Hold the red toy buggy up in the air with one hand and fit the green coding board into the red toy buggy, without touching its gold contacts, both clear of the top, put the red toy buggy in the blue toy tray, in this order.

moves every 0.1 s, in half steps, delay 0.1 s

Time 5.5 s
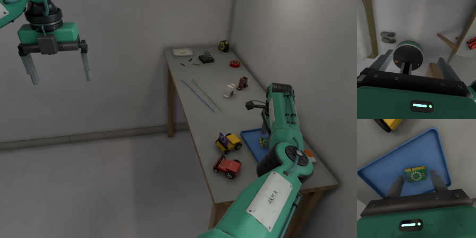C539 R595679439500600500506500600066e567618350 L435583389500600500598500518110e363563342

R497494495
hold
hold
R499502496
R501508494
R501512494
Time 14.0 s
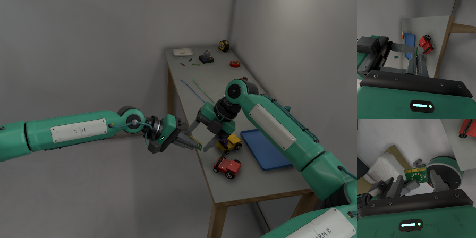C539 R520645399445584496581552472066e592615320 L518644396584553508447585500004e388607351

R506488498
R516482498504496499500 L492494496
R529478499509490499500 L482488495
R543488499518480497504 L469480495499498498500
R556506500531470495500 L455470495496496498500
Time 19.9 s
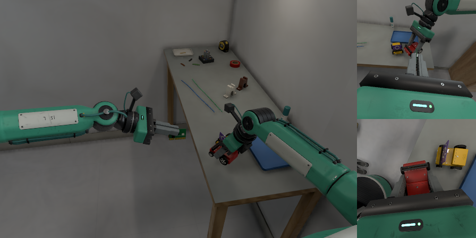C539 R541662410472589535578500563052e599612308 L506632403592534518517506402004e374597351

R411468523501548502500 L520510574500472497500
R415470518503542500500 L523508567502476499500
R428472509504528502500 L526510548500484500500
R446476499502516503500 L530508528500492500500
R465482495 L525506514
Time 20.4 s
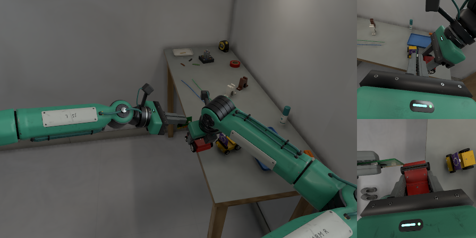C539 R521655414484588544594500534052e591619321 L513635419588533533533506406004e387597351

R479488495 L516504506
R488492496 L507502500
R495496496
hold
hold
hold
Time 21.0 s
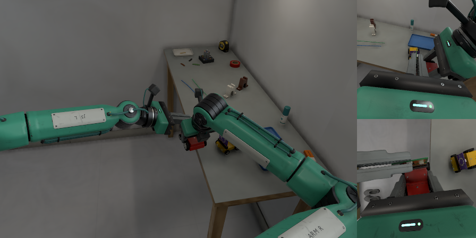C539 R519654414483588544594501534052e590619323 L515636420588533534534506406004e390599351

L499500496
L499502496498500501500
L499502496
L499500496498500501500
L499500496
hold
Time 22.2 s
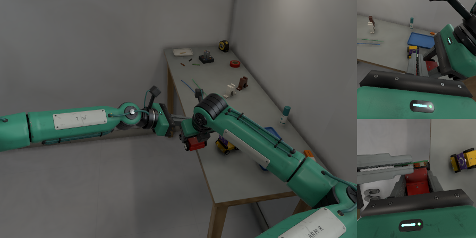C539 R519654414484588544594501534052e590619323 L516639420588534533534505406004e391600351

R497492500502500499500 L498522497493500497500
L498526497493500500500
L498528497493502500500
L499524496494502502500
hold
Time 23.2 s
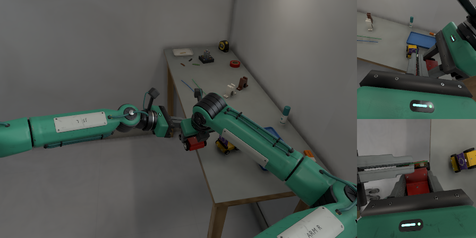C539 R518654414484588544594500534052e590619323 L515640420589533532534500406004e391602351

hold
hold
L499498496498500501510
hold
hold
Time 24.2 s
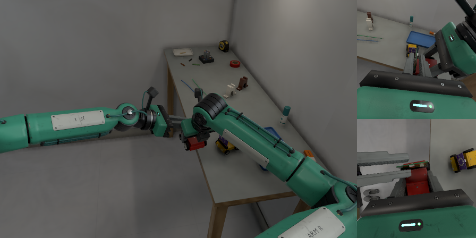C539 R519654414484588544594500534052e590619323 L512639419588534532534500406014e387599351

R507498500 L438468478500500500526
R524498503 L427460473
R549498510 L423454471
R577500519e521476471 L422448469
R598500524e521476468 L434454473
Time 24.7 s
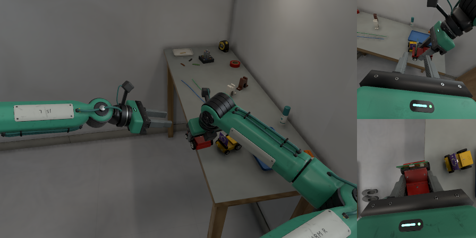C539 R529654417484588544594500534052e593616319 L493628412588534532534500406040e367586349

R609500526 L453468479
R612504527 L475482488
R613502528 L488490496
R610502528
R610500528
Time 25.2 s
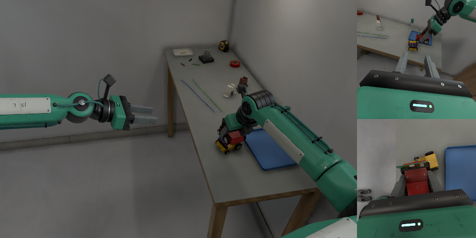C539 R560656425484588544594500534052e597613312 L487624410588535532534500406040e360582347

R610502528
R606510526503502498500
R598526524
R587546522 L498498497
R571560518
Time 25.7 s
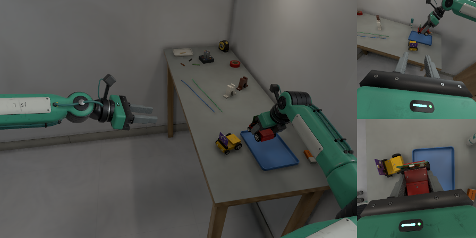C539 R588662432484588545594499534052e596615314 L487624409588535532534500406040e360582347

R552566512e486520525
R532556507
R511534502
R500516497
hold
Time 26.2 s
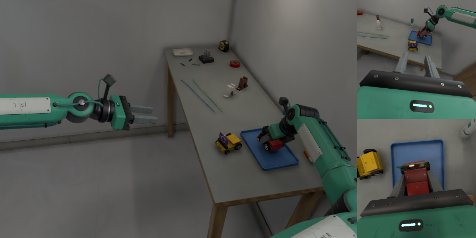C539 R596675434485588545594499533052e594619317 L487624410588535532534500406040e360582347

R498498497
R499496498
hold
R499498498
R496502498
R496508498501498502500
R497512500
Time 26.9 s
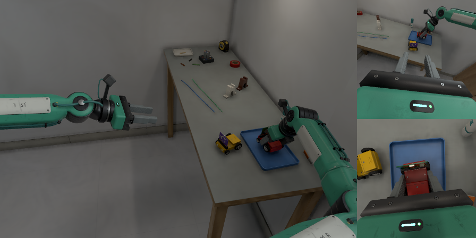C539 R596677434484588545594499534052e593620317 L487624410588535532534500406040e360582347

R499514498
R499514498498500501500
R498508497
R498502497
R498500497
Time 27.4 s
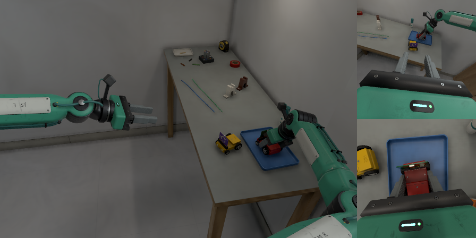C539 R596680434484588545594500534052e593621318 L487624410588535532534500406040e360582347

hold
hold
hold
hold
hold
R499500498501500502525
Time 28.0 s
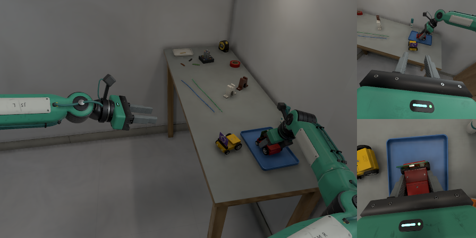C539 R596680434484588545594500534052e593621318 L487624409588534532534500406040e360582347

hold
hold
R498496497
R499492496
R500486493
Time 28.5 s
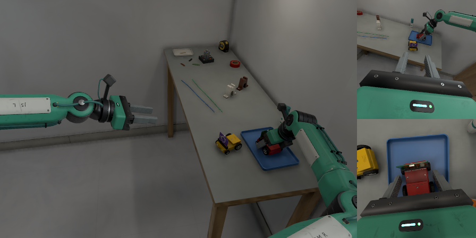C539 R596681434483588545594500534077e593621318 L487624410588535532534500406040e360582347

R502474486
R503462480
R503448476
R498436477
R494426477
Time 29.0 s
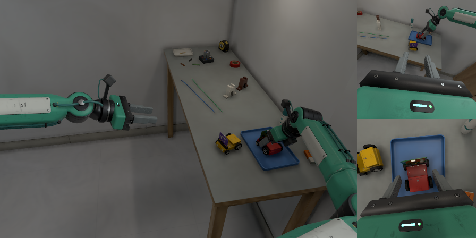C539 R597671430483588545594500534077e596616312 L487624409588535532534500406040e360582347

R489422478
R487430482
R491448487
R493470493
R497486495
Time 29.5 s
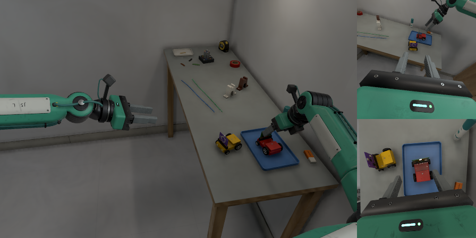C539 R595655426483588545594500534077e599611308 L487624409588534532534500406040e360582347

hold
hold
hold
hold
hold
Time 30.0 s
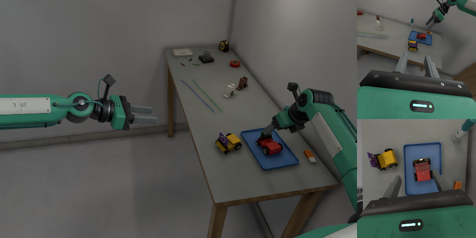C539 R595654426483588545594500534077e599611308 L487624409588535532534500406040e360582347

hold
hold
hold
hold
hold
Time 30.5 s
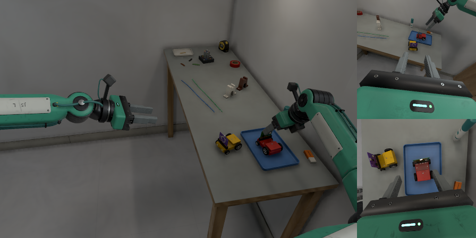C539 R595654426483588545594500534077e599611308 L487624410588535532534500406040e360582347

done
